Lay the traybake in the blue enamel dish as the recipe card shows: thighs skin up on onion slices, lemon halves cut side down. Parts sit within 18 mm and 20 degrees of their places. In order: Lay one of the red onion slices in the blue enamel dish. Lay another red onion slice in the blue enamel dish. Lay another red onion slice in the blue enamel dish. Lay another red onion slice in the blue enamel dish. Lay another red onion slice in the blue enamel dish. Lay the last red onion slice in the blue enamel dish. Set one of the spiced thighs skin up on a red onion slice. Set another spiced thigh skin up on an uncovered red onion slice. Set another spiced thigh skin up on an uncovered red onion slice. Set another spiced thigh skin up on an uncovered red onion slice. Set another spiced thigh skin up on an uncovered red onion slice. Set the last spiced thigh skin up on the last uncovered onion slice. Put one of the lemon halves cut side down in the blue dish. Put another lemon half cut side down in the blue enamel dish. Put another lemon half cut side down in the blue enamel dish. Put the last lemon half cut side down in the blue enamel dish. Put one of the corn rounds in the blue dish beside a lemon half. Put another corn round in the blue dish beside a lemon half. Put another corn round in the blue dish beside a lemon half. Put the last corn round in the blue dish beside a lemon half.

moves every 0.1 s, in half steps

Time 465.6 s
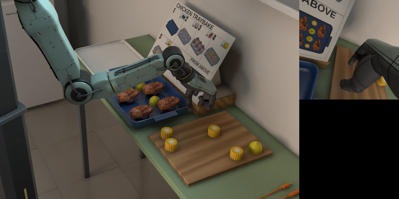C534 R551743588499600501599501511031t519522649i519591650m508552590r487548580e440708568

R581500432499518498500
R581500432497516497500
R583500434497516497500
R583500434499516498500
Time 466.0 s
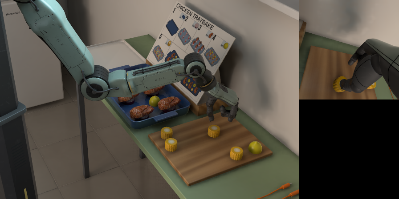C534 R569743572499600500600501498031t519522649i519591650m508552590r487548580e455701565

R583500434499516498500
R581500435499516498500
R577502436500516497500
R571504441499514496500
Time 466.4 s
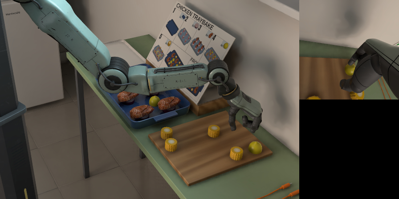C534 R587743557499600501599502486031t519522649i519591650m508552590r487548580e471690560

R555504457497512497500
R540504470499508498500
R521504485
hold
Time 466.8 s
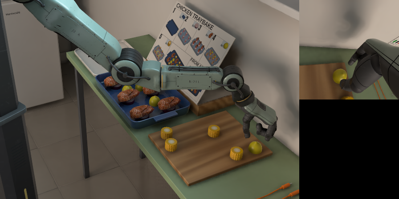C534 R596744550499600501598501480031t519522649i519591650m508552590r487548580e481681557

hold
R500500503499502498500
hold
hold
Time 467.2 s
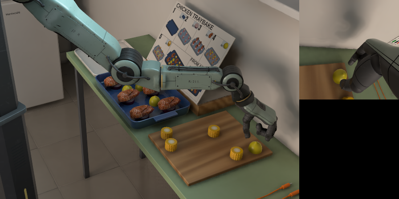C534 R596744550500600500598500479031t519522649i519591650m508552590r487548580e480681558

R500526503t500498500i500502500
R500550503t500496500i500503500
R500552503i500503500
R501540502
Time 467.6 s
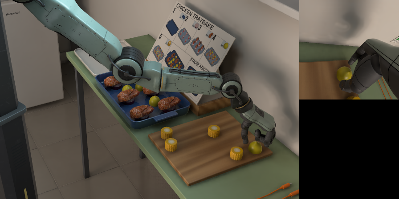C534 R596752550499600500598501480035t519519649i519594650m508552590r487548580e482680558

R500524500
hold
hold
hold
